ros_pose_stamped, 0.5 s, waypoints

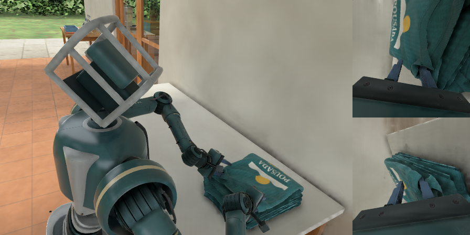R 522 -184 98, 82 21 -54, -54 -6 -84, 40. L 526 18 105, 84 -3 -54, -54 -2 -84, 45. Base. Camera -84 -600 757, 44 78 -45, 88 -47 6
right_pose: {position: {x: 0.5217, y: -0.1841, z: 0.0980}, orientation: {x: -0.671, y: 0.563, z: -0.279, w: 0.393}}
right_gripper: {position: 0.0396}
left_pose: {position: {x: 0.5255, y: 0.0181, z: 0.1053}, orientation: {x: -0.622, y: 0.618, z: -0.354, w: 0.325}}
left_gripper: {position: 0.0445}
base: {forward: 0.0000, left: 0.0000, turn_left: 0.000}

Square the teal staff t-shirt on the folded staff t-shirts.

right_pose: {position: {x: 0.5211, y: -0.1842, z: 0.0960}, orientation: {x: -0.671, y: 0.563, z: -0.279, w: 0.393}}
right_gripper: {position: 0.0156}
left_pose: {position: {x: 0.5242, y: 0.0175, z: 0.1037}, orientation: {x: -0.622, y: 0.618, z: -0.354, w: 0.325}}
left_gripper: {position: 0.0165}
